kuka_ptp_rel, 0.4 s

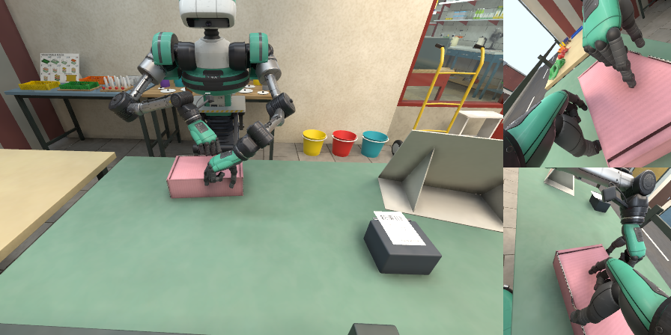R joints 52 33 -59 114 51 -74 26, 430 12 875, -15 4 -99, 73 68 -9, 56, tips 17 1 125, 14 99 125, 6 44 72, -10 40 64, -22 39 58. L joints 58 16 -38 60 80 -79 -70, 582 51 849, 2 -14 -99, 0 99 -14, 44, tips 16 -7 124, 15 -88 126, 6 -44 75, -10 -40 66, -22 -39 60. Torso joints 251. Base. Camera 1199 136 1297, -85 3 -53, 3 100 1

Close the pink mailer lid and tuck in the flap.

R: PTP_REL {A1 0.62, A2 0.09, A3 0.57, A4 0.66, A5 0.75, A6 -1.04, A7 0.29}
R: GRIP(53.8)
R: SET_index({index_x 0.8, index_y -2.3, index_z 0.6})
L: PTP_REL {A1 0.89, A2 -0.21, A3 0.13, A4 -0.77, A5 0.13, A6 -0.52, A7 -0.04}
